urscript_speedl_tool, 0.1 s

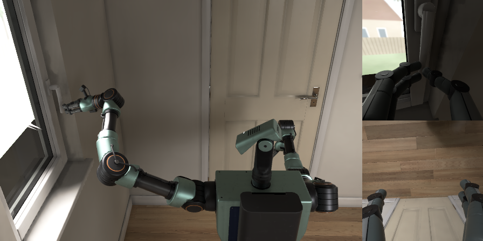R 527 1153 1527, 0 100 0, -100 0 4, 126, tips 0 -75 146, 12 74 147, -12 74 147. L -507 658 1302, -92 26 28, 29 -1 96, 0, tips 0 8 144, 12 -10 145, -12 -9 146. Camera 2039, -1 49 87, 100 3 0

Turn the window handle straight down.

speedl(in_tool([0.008, 0.001, -0.004, 0.00, 0.00, 0.00]), a=5) # right
rq_move(0) # right
set_thumb([0.000, 0.000, 0.000]) # right
set_index([0.000, 0.000, 0.000]) # right
set_middle([0.000, 0.000, 0.000]) # right
speedl(in_tool([-0.009, 0.007, -0.217, 0.00, 0.00, 0.00]), a=5) # left
rq_move(210) # left
set_thumb([0.000, 0.098, 0.010]) # left
set_index([0.000, -0.092, 0.001]) # left
set_middle([0.000, -0.080, 0.004]) # left
